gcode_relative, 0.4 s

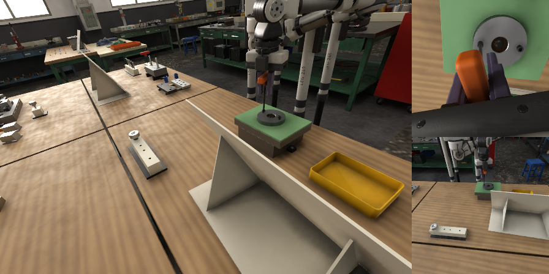R 522 219 172, 0 0 -100, -22 98 0, 17. Base. Camera 1045 574 429, -49 -66 -56, -75 65 -11

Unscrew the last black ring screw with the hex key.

G91 G1 X0.2 Y-0.7 Z0.1 A0.0 B-0.1 C51.3 S0.5
